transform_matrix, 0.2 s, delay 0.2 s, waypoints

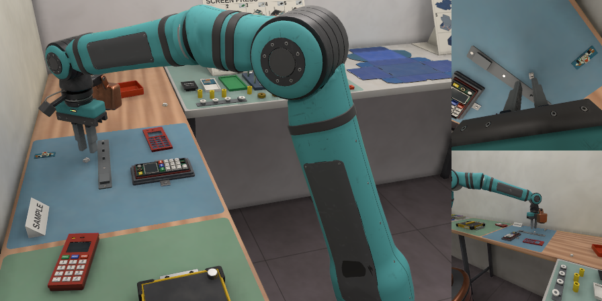R 770 -292 866, -1 0 -100, 98 -18 -1, 21. Camera 267 543 1372, 16 -86 -49, -98 -18 0
matrix: 0.181 0.983 -0.009 0.770 0.983 -0.181 -0.002 -0.292 -0.004 -0.008 -1.000 0.866; gripper: 0.021

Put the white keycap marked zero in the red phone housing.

matrix: 0.249 0.968 -0.001 0.782 0.968 -0.249 0.001 -0.292 0.001 -0.001 -1.000 0.853
